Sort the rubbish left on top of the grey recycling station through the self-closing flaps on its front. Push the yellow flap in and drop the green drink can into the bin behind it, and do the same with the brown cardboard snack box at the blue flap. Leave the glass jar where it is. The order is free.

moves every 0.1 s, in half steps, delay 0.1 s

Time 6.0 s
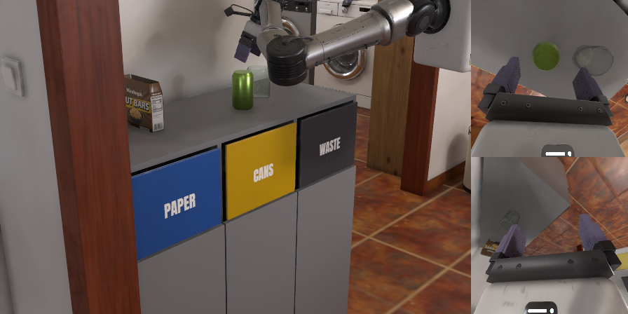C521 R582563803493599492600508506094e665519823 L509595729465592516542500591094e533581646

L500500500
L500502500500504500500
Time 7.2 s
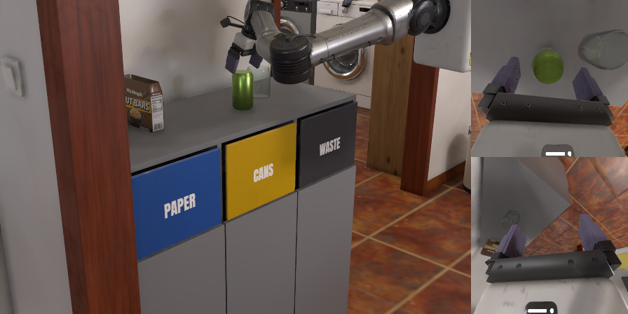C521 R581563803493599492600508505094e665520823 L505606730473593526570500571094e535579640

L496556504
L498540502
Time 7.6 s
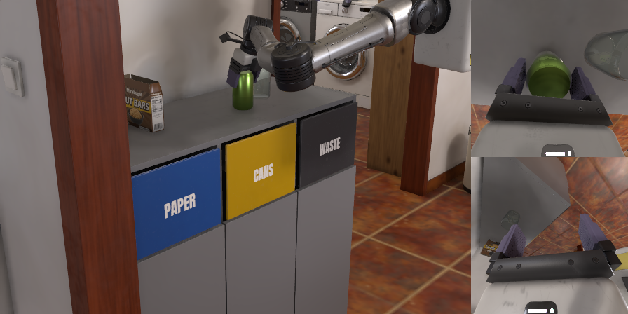C521 R582563803493599492600508505094e665520823 L504616731473593526571500571075e537584640

hold
L500500500500500500497
hold
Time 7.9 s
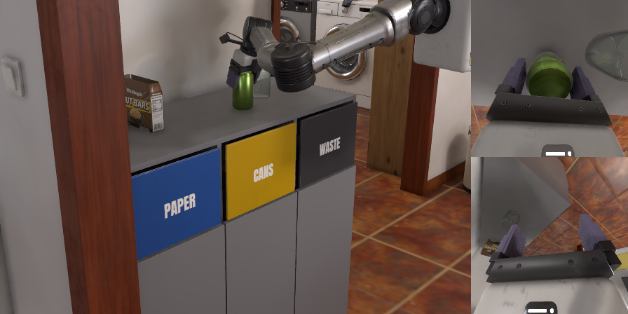C521 R582563803493599492600508505094e665520823 L504616731473593526571500571075e537584640

hold
L500498500500500500497
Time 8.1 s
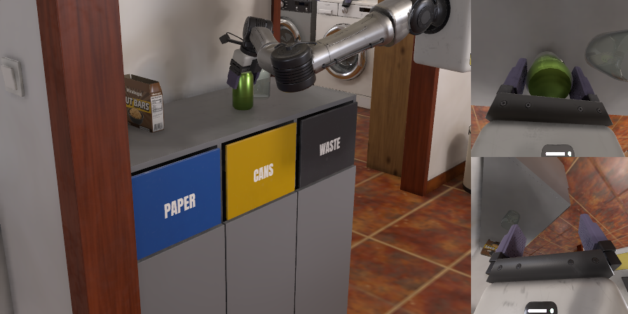C521 R582563803493599492600508505094e665520823 L504616731473593526571500571072e537584640

hold
L500500500500500500497
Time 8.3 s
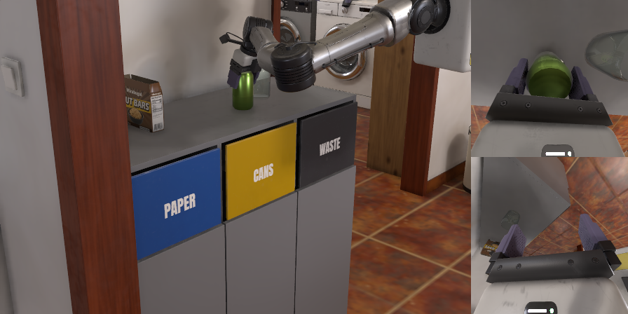C521 R582563803493599492600508505094e665520823 L504616731473593526571500571069e537584640

hold
L500500500500500500497
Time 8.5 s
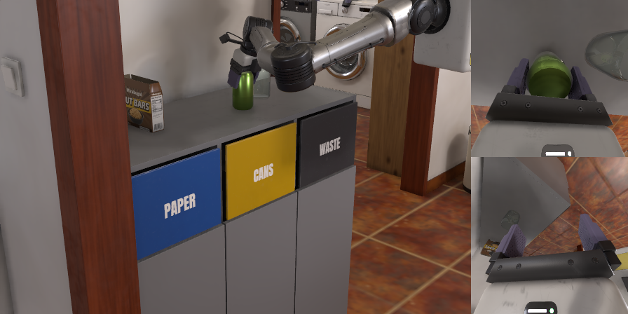C521 R582563803493599492600508505094e665520823 L504616731473593526571500571066e537584640

hold
L500500500500500500497
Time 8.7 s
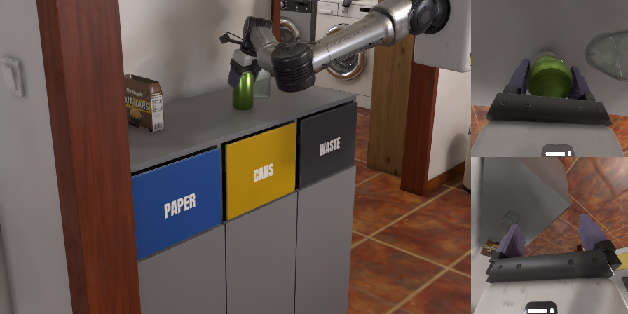C521 R582563803493599492600508505094e665520823 L504616731473593526571500571063e537584640

hold
hold
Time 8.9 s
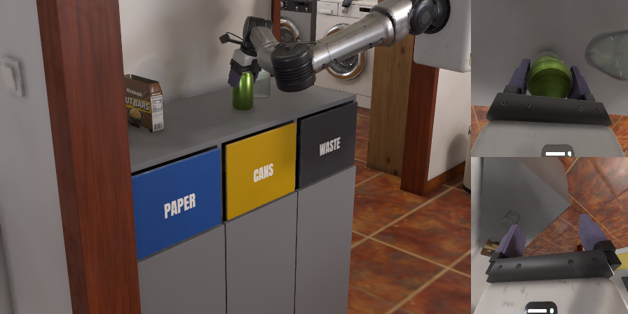C521 R582563803493599492600508505094e665520823 L504616731473593526571500571062e537584640

hold
L506486496
L513468487
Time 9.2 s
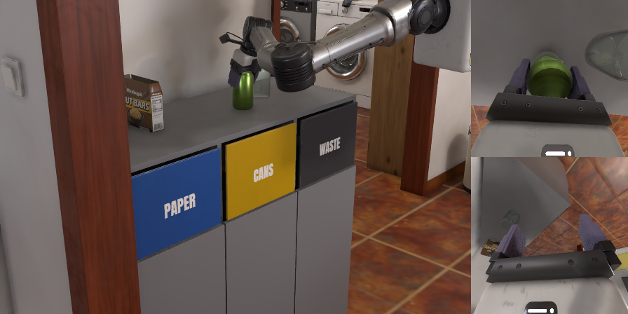C521 R582563803493599492600508505094e665520823 L504616731473593526571500571062e537584640

L517458481
L517456481
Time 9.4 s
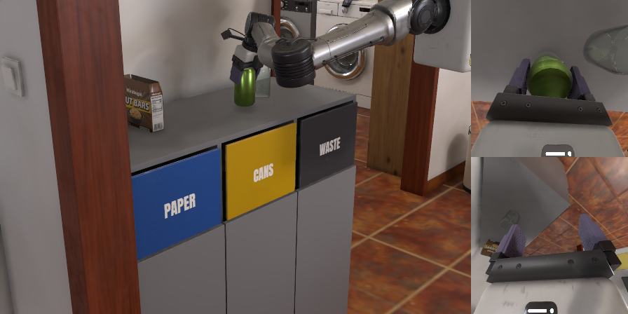C521 R582563803493599492600508505094e665520823 L506612729473593526571500571062e537581639

L514468489
L506486496
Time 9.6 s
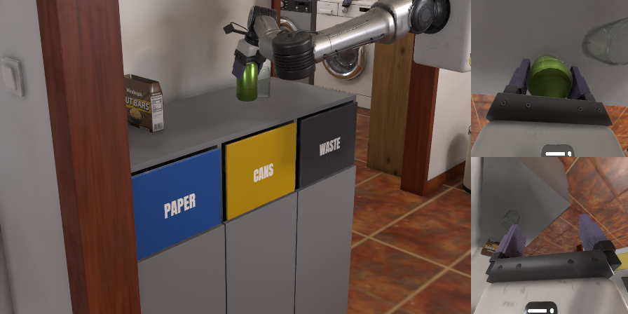C521 R582563803493599492600508505094e665520823 L508607727473593526571501571062e537576636

hold
hold
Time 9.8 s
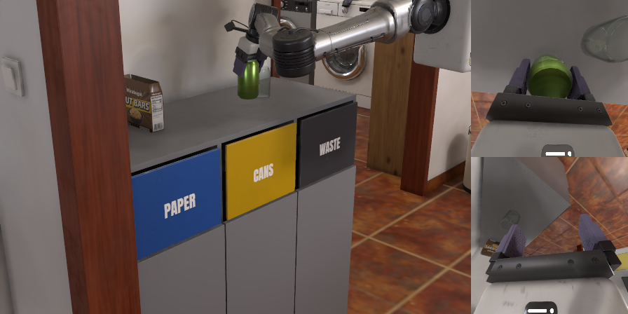C521 R582563803493599492600508505094e665520823 L508607727473593526571500571062e537574635

L505500482502490496500e509504486
L512500463504480492500
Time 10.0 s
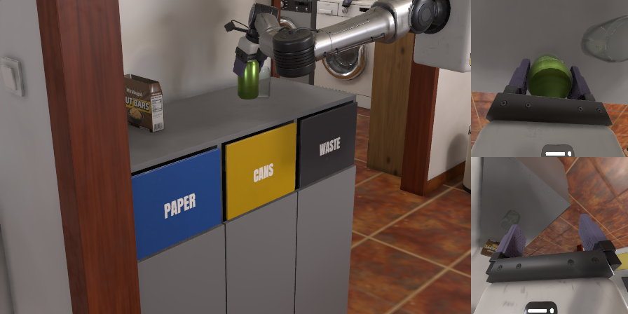C521 R582563803493599492600508505094e665520823 L508607727473593526570500571062e537574635

L518500445504474490500
L519500437506470490500
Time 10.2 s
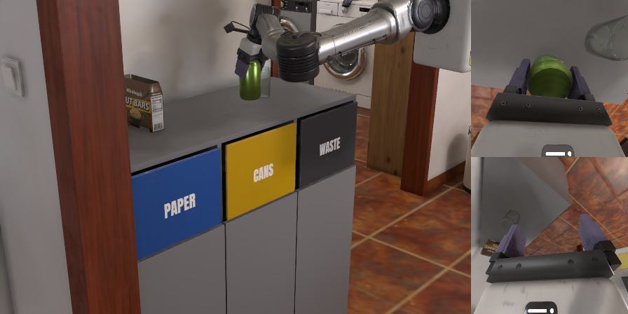C521 R581563803493599492600508505094e665520823 L510607722474593525564497577062e539576632

L521500433505466488500
L521500429503464488500
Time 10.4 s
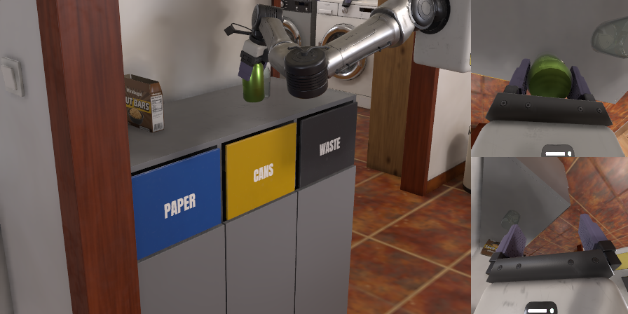C521 R582563803493599492600508505094e665520823 L512606715475594525554492584062e544585629

L521498429503464488500
L523498429505464486500e553540468
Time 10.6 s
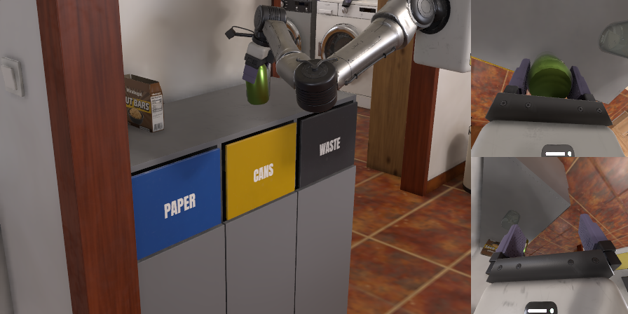C521 R582563803493599492600508505094e665520823 L514606707476594523542489590062e550592626

L523500429505464486500e550514458
L523500429505464488500e550498452
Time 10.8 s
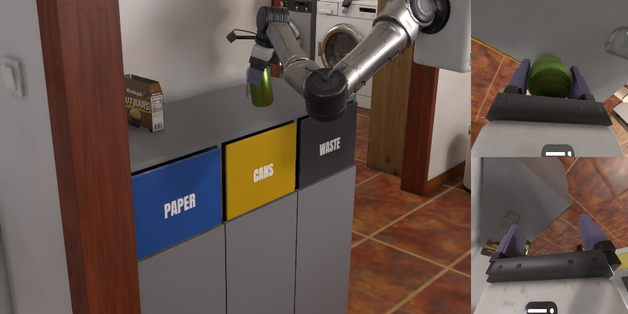C521 R582563803493599492600508505094e665520823 L517606699478595522529484594062e556597623

L521500429505464488500e552492452
L521500431505464486500e554488452
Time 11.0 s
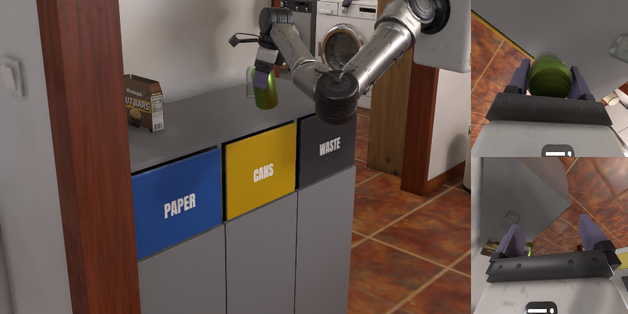C521 R582564803493599492600508505094e665520823 L519606692479595522515481597062e561597618

L523504431505464486500e558494455
L523510431507464488500e565514467
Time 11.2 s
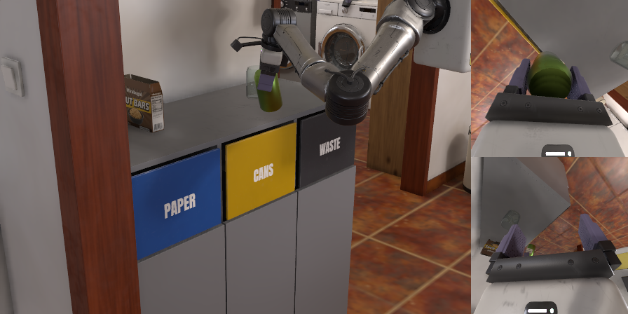C521 R582563803493599492600508505094e665520823 L521606684481596521501479598062e567596613

L521520433510464490500
L521528437512466489500
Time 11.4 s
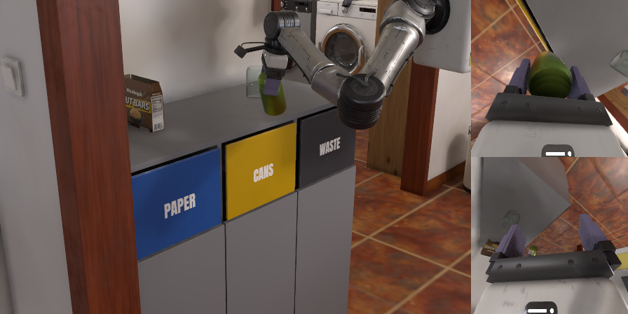C521 R581563803493599492600508505094e665520823 L524607677483596522487476596062e574597609

L520546443514468491500
L518562449518468493500
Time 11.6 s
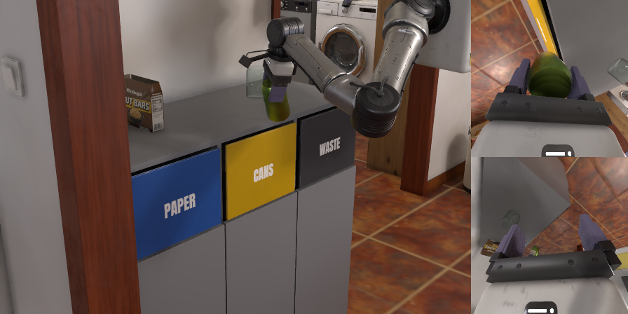C521 R582563803493599492600508505094e665520823 L526611670483596524474472592062e582602607

L516584461520474499500
L511598476524480503500
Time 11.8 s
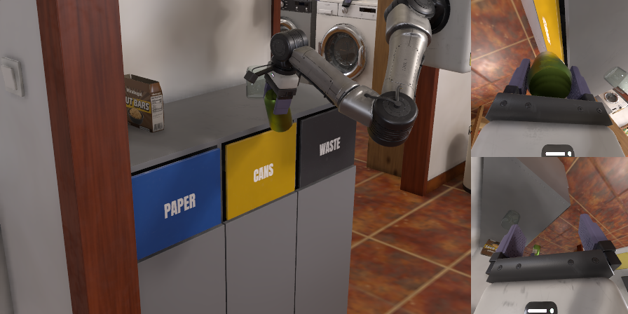C521 R581563803493599492600508505094e665520823 L528618665482594529463466587062e592608607

L507602486528484507500
L506600490530488511500
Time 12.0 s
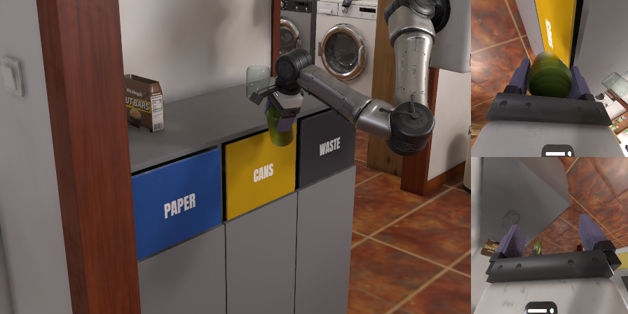C521 R582563803493599492600508505094e665520823 L529629663479591536458458580062e603614609

L504592492531492515500
L504580494531494517500
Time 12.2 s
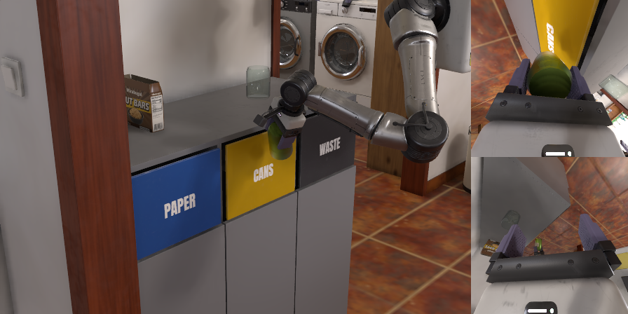C521 R582563803493599492600508505094e665520823 L529640662473585546457447573062e614621614

L502568496531496519500
L500560498531498519500
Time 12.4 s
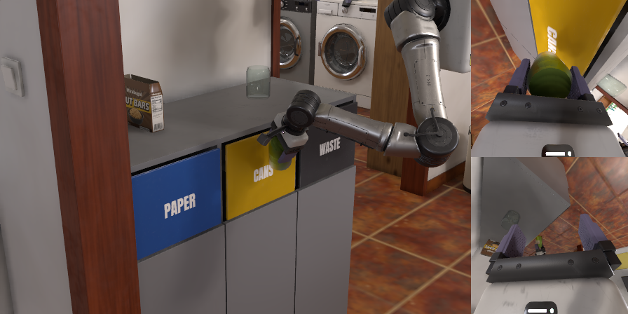C521 R582563803493599492600508505094e665520823 L530648661467577554459436566062e622626619

L498556500531500519500
L496556504529500519500
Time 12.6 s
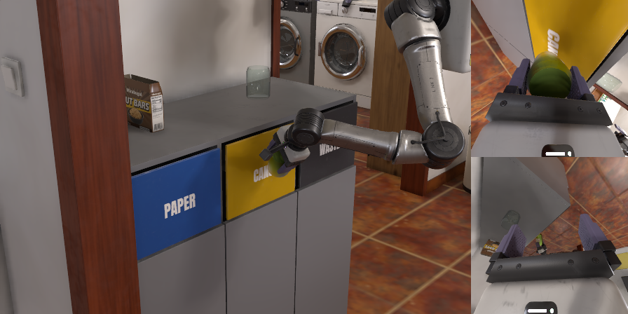C521 R582563803493599492600508505094e665520823 L530654661462568563464427558062e627630624

L489556516527500517500
L479556533525500515500
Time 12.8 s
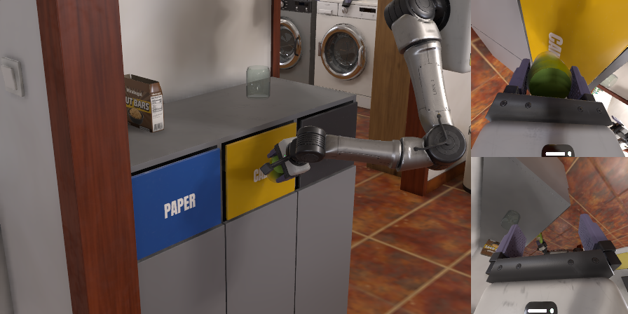C521 R582563803493599492600508505094e665520823 L529660662458558570469419549062e630633629

L468548551518500511500
L461536566510498506500
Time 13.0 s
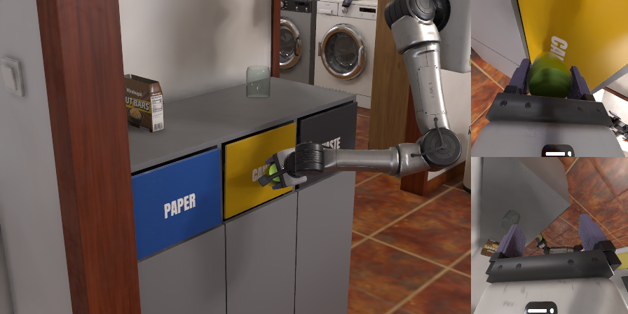C521 R582563803493599492600508505094e665520823 L526666666455549574474413542062e629637635

L457528570504498504500
L457526570502500502500e460524546
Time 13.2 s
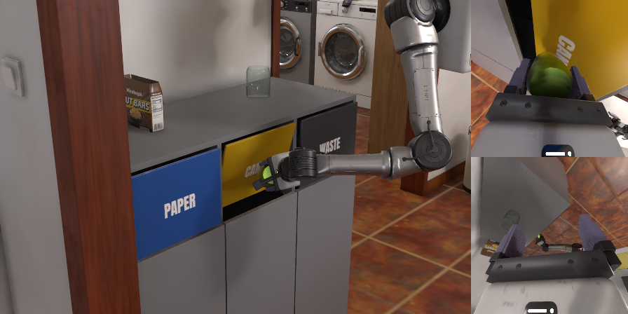C521 R582563803493599492600508505094e665520823 L522670673454546576475411539062e626640640

L457524570502500502500e458522548
L457524572504500502500e458518548
